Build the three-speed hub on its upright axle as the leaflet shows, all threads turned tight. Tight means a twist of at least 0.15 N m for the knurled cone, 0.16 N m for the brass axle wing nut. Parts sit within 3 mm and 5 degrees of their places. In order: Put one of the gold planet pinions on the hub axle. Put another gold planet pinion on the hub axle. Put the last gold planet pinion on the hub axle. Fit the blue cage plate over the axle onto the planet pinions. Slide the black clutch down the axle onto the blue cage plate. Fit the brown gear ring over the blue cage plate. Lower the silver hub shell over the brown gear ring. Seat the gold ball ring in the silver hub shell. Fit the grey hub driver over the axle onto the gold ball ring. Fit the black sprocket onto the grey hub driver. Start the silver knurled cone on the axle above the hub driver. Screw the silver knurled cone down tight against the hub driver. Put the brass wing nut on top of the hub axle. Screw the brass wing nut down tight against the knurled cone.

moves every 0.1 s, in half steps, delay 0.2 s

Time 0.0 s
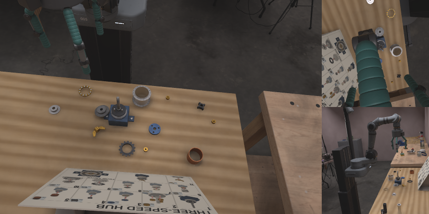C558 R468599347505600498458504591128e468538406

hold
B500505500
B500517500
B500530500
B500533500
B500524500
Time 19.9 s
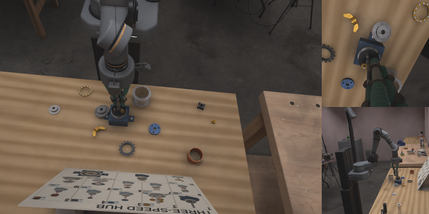C558 R487673359500600500415500552014e485554398

R500512500
hold
hold
R500500500500500500510
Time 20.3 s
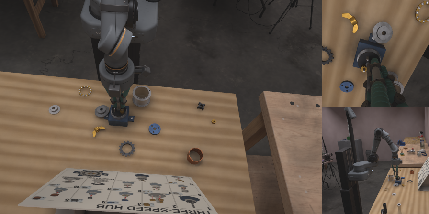C558 R487676359500600500415500552014e485555395

R500500500500500500509
hold
R500502500
R500498498
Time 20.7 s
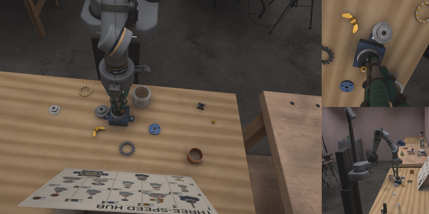C558 R487675359500600500415500552023e485555396

R500476500
R500450500
R500424500
R502408500
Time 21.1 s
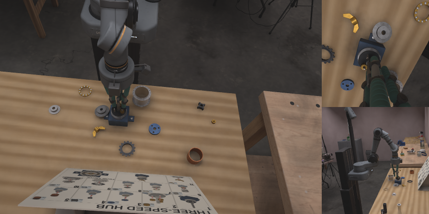C558 R487672359500600500415500552023e485555397

R514416499498492500500e507492562
R532440499494484498500e512496551
R554474500490476499500
R568498499486470497503
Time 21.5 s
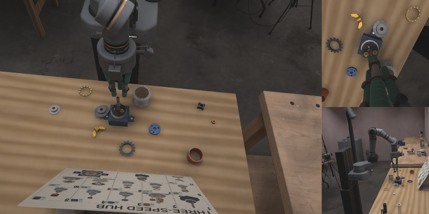C558 R490654359501600497412503548023e485552413

R574510498484468495500
R574512498484468495500
R572512498484466495500
R574512498484466495500
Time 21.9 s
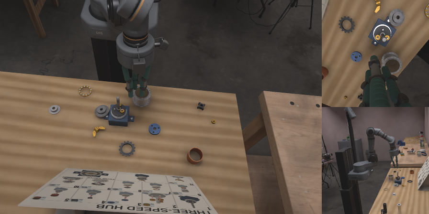C558 R503654359504599487405508529026e488552418

R572512498482466495500
R574512498482466495500
R574512500484468495503
R572512500484468495500
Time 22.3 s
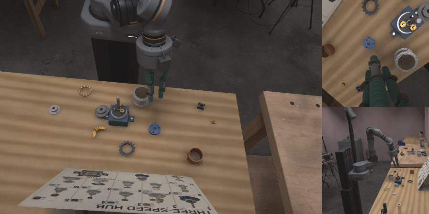C558 R521657358512596476401512499026e492552420

R574514500484466495500
R576514500486466495500
R582518499490464499500
R586522499494464504504
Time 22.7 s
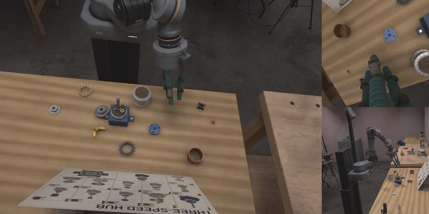C558 R537660358522593469405513473029e497552418

R590526501501466510500
R593528503505466512500
R591530503507466513500
R588530501507466513503
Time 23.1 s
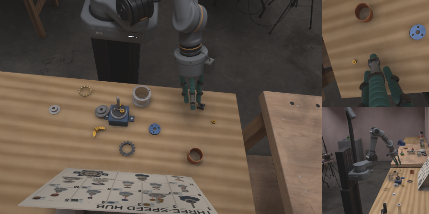C558 R554665358523594473412508452033e507554412

R582534499509468515500
R572540498511472517500
R558552493514474519500
R541558489516478519500
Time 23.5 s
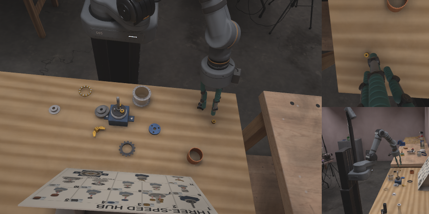C558 R574673359515598486427501431036e527565399

R525554488513482517500
R515544489511488515500
R507528493507492509500
R504514498502496504500
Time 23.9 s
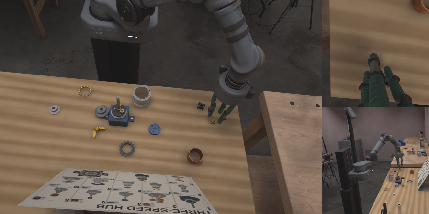C558 R580685357502600498437500422036e540579390

hold
hold
hold
hold
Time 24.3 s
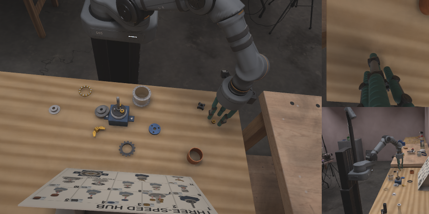C558 R580686357500600500439500421036e541582389

R500506500502490500497
R500512500502480500494
R500516498500474500500
R500516500500474500495
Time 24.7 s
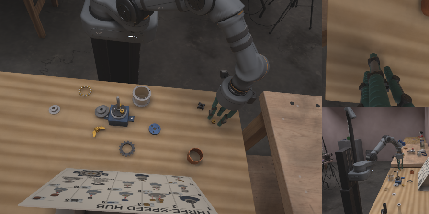C558 R580688357500600500445500417032e542583388

R498518500500478500500
R498520500500486500500
R500516500
R500508500500498500500
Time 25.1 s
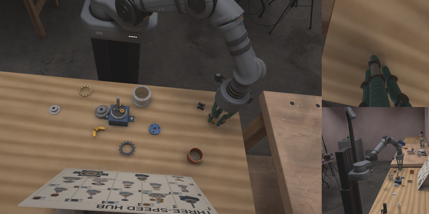C558 R580692356500600500459500409027e542585387

R500504500
R500502500
hold
R500500500500500500484
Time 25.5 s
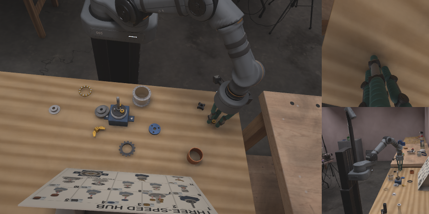C558 R580693356500600500459500409027e543585387

hold
hold
hold
hold
hold
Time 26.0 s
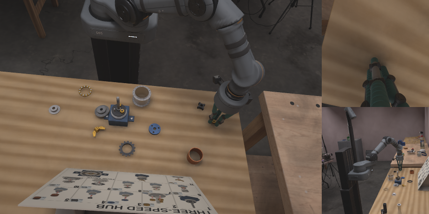C558 R580693357500600500459500409014e543585387

hold
hold
R500476500
R496452500500502500500
R474438500500512500500
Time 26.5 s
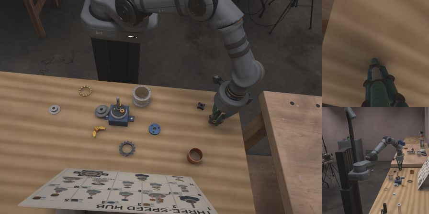C558 R580693357500600500459500409014e543585387

R448442498500522500500
R431452495500532500500
R421462496502536502500
R417468497502536502500
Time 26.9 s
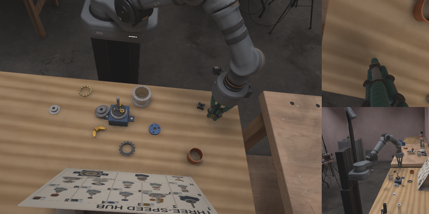C558 R571679356501600499446500416014e533574390

R417468497500538502500
R418468499500538502500
R420468498502536502500
R417470497502536502500
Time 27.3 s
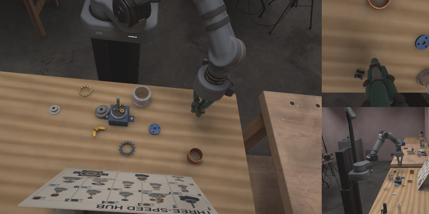C558 R556673355501600499428500431014e523567391

R417470497500538502500
R417468497500538502500
R419468496500536502500
R419468496502536502500e456480522
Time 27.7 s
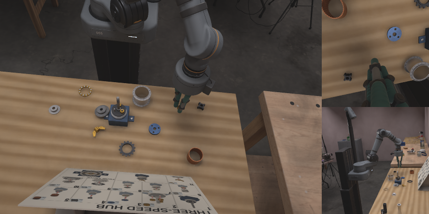C558 R536665355500600499410500456014e508559396

R419468496502538500500
R421468496500538502500
R419470496500536502500
R421472496500536502500
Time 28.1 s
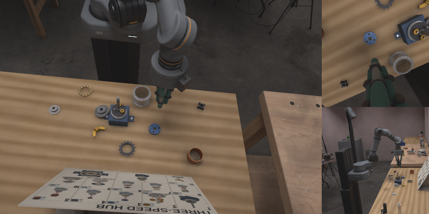C558 R521659354501600500402501480014e500555399

R424476498502536502500
R430482498502536502500
R434486497500536502500
R436488497500538500500
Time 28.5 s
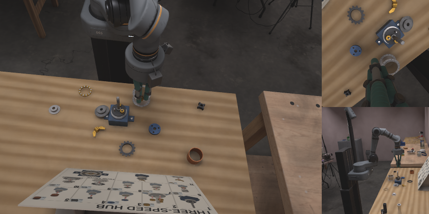C558 R504653353500600500400500506014e491553404

R438492497500538500500
R440496497500536502500
R444500498500534502500
R456516500500530500500
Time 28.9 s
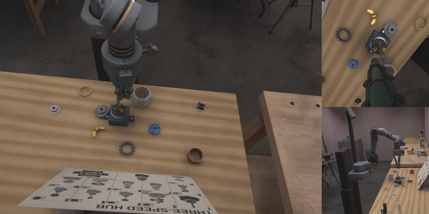C558 R490651353501600500406501534014e485552406

R468536501500524500500
R488560501500512502500
R504576502
R510568503
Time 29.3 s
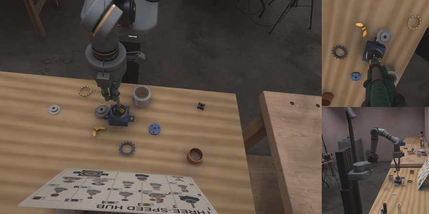C558 R481656352501600500415500552014e482553404

R508550503
R502530502
R500514502
R502506502
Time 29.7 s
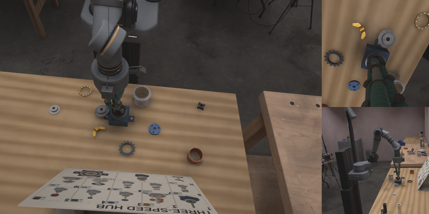C558 R483670353500600500415500553014e483555395

R502502500
hold
hold
R500506500
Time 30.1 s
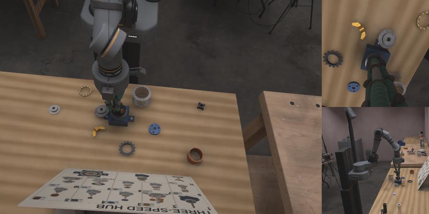C558 R483671353500600500415500552014e483555395

R500512500500500498500
R500518500
R500518500
R500516500
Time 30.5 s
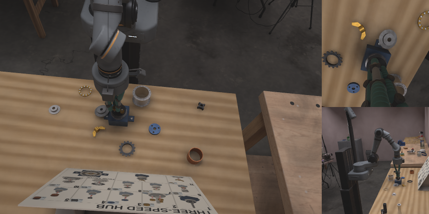C558 R483673353501600500415500552014e483556393

R502510500
hold
hold
R500500500498500500510
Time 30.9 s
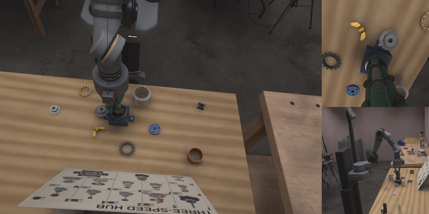C558 R483676353501600500415500552014e483556391

R500500500500500500509
hold
hold
R500500500
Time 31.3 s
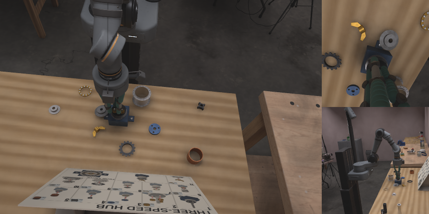C558 R483675353501600500415500552023e483556391

R500480500
R500454500
R500426500
R500410500498498500503
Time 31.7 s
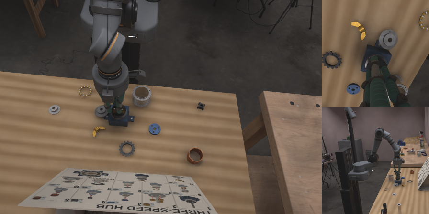C558 R483672353501600500415501552023e483556393

R510414497496490500500
R522432496494482500506
R532462495490474501500
R538484493488468501505
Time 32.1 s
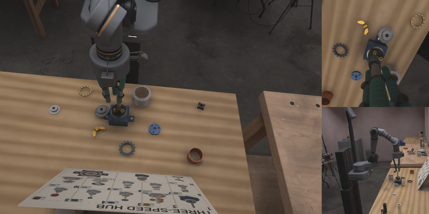C558 R485653353501600496411502546029e483552408

R538494495488466501500
R538498495488466499505
R540500493486466499500
R540502493486466499506
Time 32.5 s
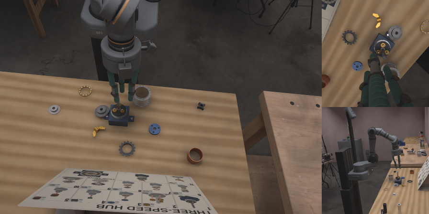C558 R493651352502599487403505523038e485552414

R540506495488466501500
R540512495490466501508
R544520495492466501500
R544528495496466502511
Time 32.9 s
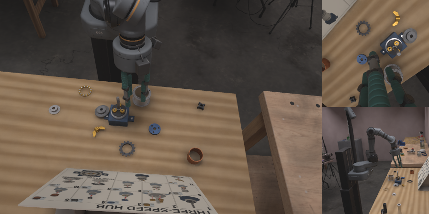C558 R501652351505598480400505501045e485551416

R546544496502466504500
R548560496506466506512
R546570494509466507500
R544574493511468509506
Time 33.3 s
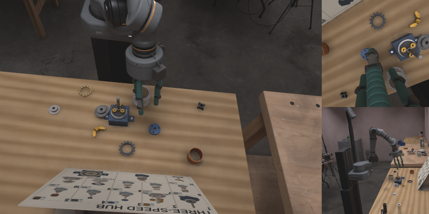C558 R512662349508598482404502472062e490553407

R537580487515470509500
R529584484517474511500
R517570483515484509500
R509548487510490505500
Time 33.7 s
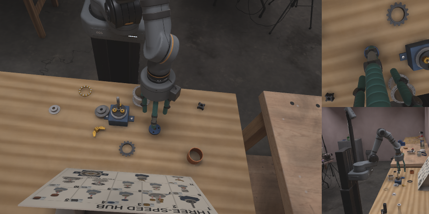C558 R520679347503600494412499452068e501561387

R501526492506496502500
R500512496502498500500
hold
R502500500500500500500
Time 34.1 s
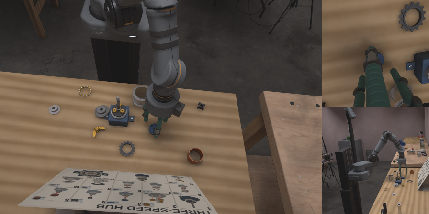C558 R521686345500600500415500448068e505566379

hold
hold
R498516500500500500493
R498530500500500500490
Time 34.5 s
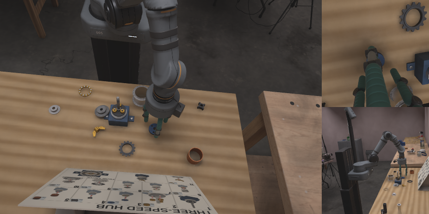C558 R521686345500600500415500448068e505567379

R500532500
R500524500500500500495
R500516502
R500510500
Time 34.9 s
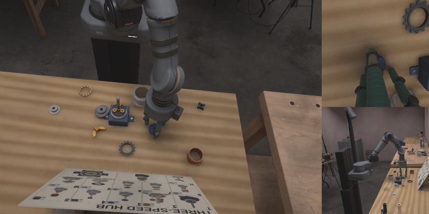C558 R521692345500600500415500448057e507570375

hold
hold
R500500500500500500485
hold
